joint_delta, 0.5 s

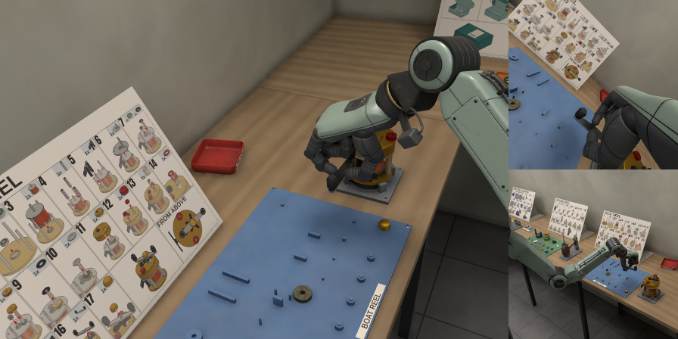R joints 1 27 93 19 -83 -33, 724 69 117, 10 -4 -99, 82 57 6, 4, tips 22 39 129, 24 70 131, 8 54 76, -13 52 68. Torso joints 623. Base. Camera 185 474 635, 73 -33 -60, -47 -88 -8

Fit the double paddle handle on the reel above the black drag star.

R581606382544486433496t501508497i501493497m500500500r500500500 B500500500
